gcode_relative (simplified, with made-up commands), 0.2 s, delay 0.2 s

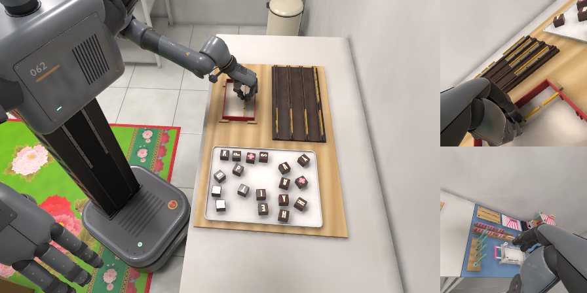R 461 -258 456, 1 -1 -100, 100 0 1, 96, tips 17 -13 122, 29 106 123, 6 107 125, -18 107 121. L 337 454 40, 1 0 -100, -87 -49 -1, 0, tips 16 -39 123, 24 -54 125, 6 -54 124, -14 -43 56. Camera 731 -229 890, -34 44 -83, 82 57 -3

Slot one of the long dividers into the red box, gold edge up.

G4 P0
